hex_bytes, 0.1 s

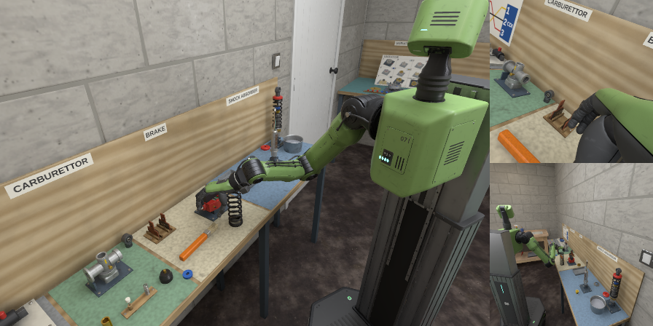R -147 631 806, -31 95 -10, -93 -28 24, 60, tips 15 10 125, 21 84 125, 4 85 125, -12 85 122. Base. Camera 768, -2 48 88, 100 3 0

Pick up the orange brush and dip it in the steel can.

86485E8988DB7BF8B8600800800800800800800800800800800800800801800802
